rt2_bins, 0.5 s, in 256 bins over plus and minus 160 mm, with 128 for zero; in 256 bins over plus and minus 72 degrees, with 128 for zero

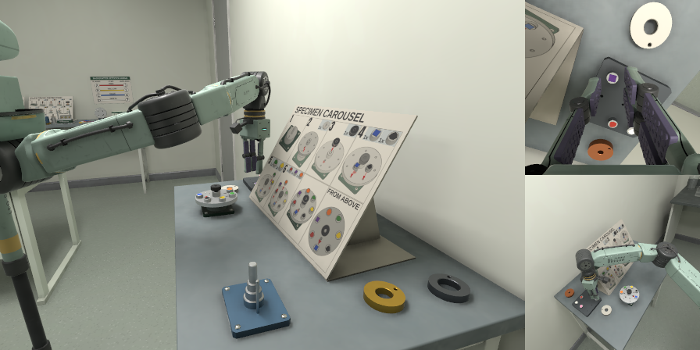R 780 124 78, -2 0 -100, -44 90 1, 27. Base. Camera 548 -728 308, 28 92 -28, 96 -29 -1

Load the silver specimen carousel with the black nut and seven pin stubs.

0 130 129 114 128 128 128 198 128 128 128
